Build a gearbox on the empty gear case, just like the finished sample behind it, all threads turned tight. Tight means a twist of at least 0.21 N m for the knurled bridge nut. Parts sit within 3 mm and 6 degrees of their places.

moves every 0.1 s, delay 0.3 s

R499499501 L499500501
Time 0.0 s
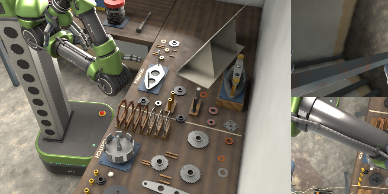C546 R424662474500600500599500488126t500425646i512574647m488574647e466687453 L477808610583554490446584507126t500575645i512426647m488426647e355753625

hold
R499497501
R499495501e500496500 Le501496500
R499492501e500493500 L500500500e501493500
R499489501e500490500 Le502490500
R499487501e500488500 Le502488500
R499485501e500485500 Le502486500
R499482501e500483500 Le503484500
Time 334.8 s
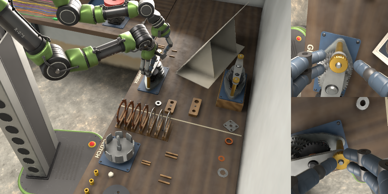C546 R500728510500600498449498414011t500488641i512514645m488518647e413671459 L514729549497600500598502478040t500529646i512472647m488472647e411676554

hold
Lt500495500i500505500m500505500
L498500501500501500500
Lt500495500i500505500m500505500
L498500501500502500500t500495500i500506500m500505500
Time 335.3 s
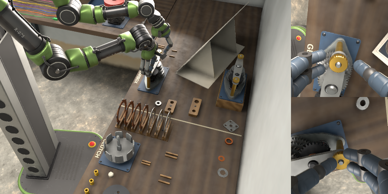C546 R500728510500600498449498414011t500488641i512514645m488518647e413671459 L514729549497600500598503479039t500529646i512473647m488472647e411676554

L499499500t500495500i500505500m500505500
L499499500500502500500t500495500i500505500m500505500
L499499500500502500500t500499500i500506500m500505500
L499499500500502500500i500501500m500505500
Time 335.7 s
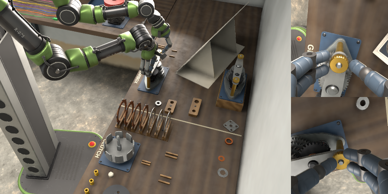C546 R500728510500600498449498414011t500488641i512514645m488518647e413671459 L513729549497600500597503477026t500522646i512479647m488479647e411676554

L499499500500502500500t500491497i500506498m500506498
Lt500475489i500518493m500517493
L499499500500502500500t500464479i500528486m500527487
L499499500500504500500t500470484i500524489m500522489
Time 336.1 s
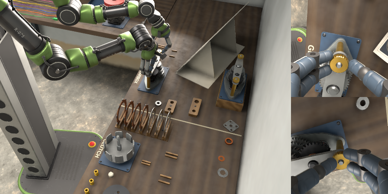C546 R500728510500600498449498414011t500488641i512514645m488518647e413671459 L513729549497600500597503475021t500521646i512482647m488483647e411676554

L498499500500513500500i500524489m500523489
L498499500500522499500t500468482i500527487m500526487
L498498500500521499500t500464478i500530484m500529485
Lt500463476i500532483
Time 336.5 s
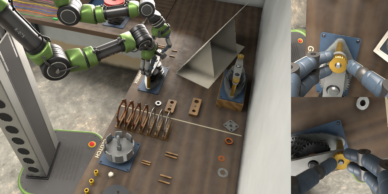C546 R500728510500600498449498414011t500488641i512514645m488518647e413671459 L514729549497600500595503469017t500518644i512483646m488484646e412676554

L499498501
Lt500463477
hold
hold
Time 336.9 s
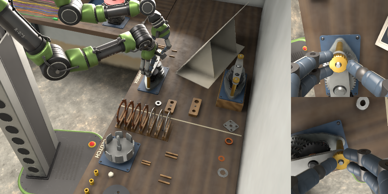C546 R500728510500600498449498414011t500488641i512514645m488518647e413671459 L513729549497600501589503454016t500517644i512483647m488485646e413675554

Rt500526485i500476488m500471486 Lt500480491i500518493m500515494
Rt500512495i500489495m500484493 Lt500500499i500501500m500501500
Rt500494503i500505500m500501499 Lt500501500i500499500m500499500
Rt500487504i500511501m500507500 Lt500502500i500498500m500497500
Rt500484505i500512502m500507500 Lt500502500i500497500m500496500
Rt500484504i500511501m500506500 Lt500504500i500495500m500494500
Rt500494501i500505501m500502500 Lt500505500m500494500
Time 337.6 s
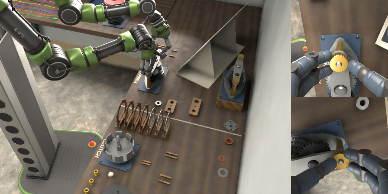C546 R500728510499600498448498414016t500485642i512518645m488520646e413671459 L513729549497600501588503453022t500521645i512480647m488482646e413675555

Rt500500499i500501500 Lm500496500
Rt500503499i500498500 Lt500501501
hold
hold
